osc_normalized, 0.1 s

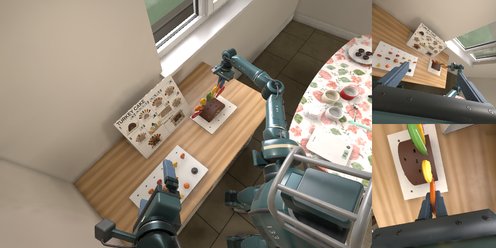R 234 -727 140, 17 20 -96, 75 -66 0, 8. L 449 -24 651, 22 -74 -63, -51 -64 57, 110. Base. Camera 338 65 1114, 9 -47 -88, -100 -4 -8

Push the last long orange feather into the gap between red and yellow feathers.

[0.004, 0.008, -0.008, 0.000, 0.000, 0.000, 0.90, 0.000, 0.000, 0.000, 0.000, 0.000, 0.000, -1.00, 0.000, 0.000, 0.000]
